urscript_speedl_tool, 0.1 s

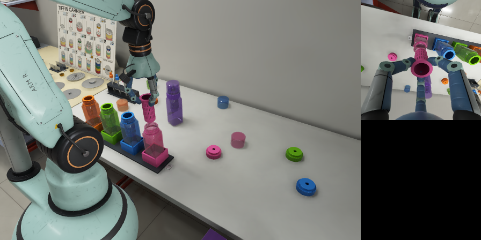R -120 409 674, 0 100 1, -58 -1 81, 30, tips 0 -22 146, 21 12 146, -20 12 146. Base. Camera 671, -3 59 81, 100 5 0

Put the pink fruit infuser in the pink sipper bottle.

speedl(in_tool([-0.003, -0.003, 0.039, -0.04, 0.03, 0.00]), a=5)
rq_move(227)
set_thumb([0.000, 0.000, 0.000])
set_index([0.000, 0.000, 0.000])
set_middle([0.000, 0.000, 0.000])
set_base([0.000, 0.000, 0.00])
